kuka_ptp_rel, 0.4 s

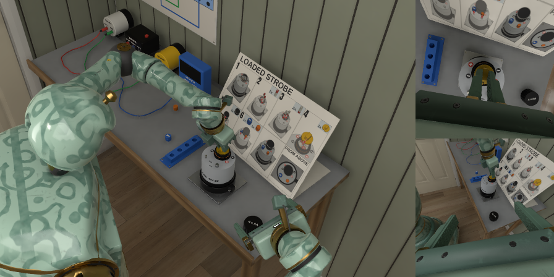R joints 56 43 -29 112 -104 93 -79, 459 -114 326, 4 85 -53, 96 12 26, 110. L joints 91 50 -93 110 -147 99 56, 520 255 155, 30 13 -94, 40 -92 0, 11. Torso joints 315. Base. Camera 127 -622 1186, 25 64 -72, 94 -35 1

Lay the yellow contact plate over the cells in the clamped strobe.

L: PTP_REL {A1 -0.26, A2 0.05, A3 -0.03, A4 0.00, A5 -0.15, A6 -0.22, A7 0.14}
L: GRIP(0.1)
